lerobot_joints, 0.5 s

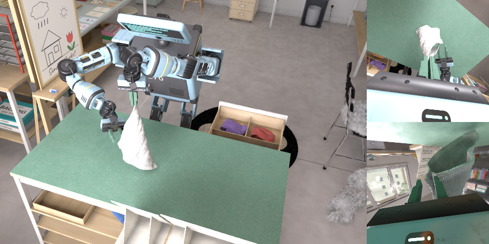R joints 113 44 -112 115 -29 -37 -76, 589 -68 934, 78 61 -15, -63 76 -16, 31. L joints 142 -7 -78 28 94 -115 52, 599 33 1178, 0 1 -100, 22 -97 -1, 3. Torso joints 386. Base. Camera 1673 530 2019, -76 -20 -63, -28 96 4
{"right_j1.pos": 113.4, "right_j2.pos": 43.7, "right_j3.pos": -111.9, "right_j4.pos": 115.0, "right_j5.pos": -28.9, "right_j6.pos": -37.3, "right_j7.pos": -75.7, "right_grip.pos": 28, "left_j1.pos": 142.4, "left_j2.pos": -7.0, "left_j3.pos": -78.5, "left_j4.pos": 28.4, "left_j5.pos": 94.4, "left_j6.pos": -115.0, "left_j7.pos": 51.7, "left_grip.pos": 2, "t1.pos": 386.4, "forward.pos": 0.0, "left.pos": 0.0, "turn_left.pos": 0.0}

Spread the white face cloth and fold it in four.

{"right_j1.pos": 113.4, "right_j2.pos": 43.7, "right_j3.pos": -111.9, "right_j4.pos": 115.0, "right_j5.pos": -28.9, "right_j6.pos": -37.3, "right_j7.pos": -75.7, "right_grip.pos": 28, "left_j1.pos": 142.4, "left_j2.pos": -7.0, "left_j3.pos": -78.5, "left_j4.pos": 28.4, "left_j5.pos": 94.4, "left_j6.pos": -115.0, "left_j7.pos": 51.8, "left_grip.pos": 0, "t1.pos": 386.4, "forward.pos": 0.0, "left.pos": 0.0, "turn_left.pos": 0.0}
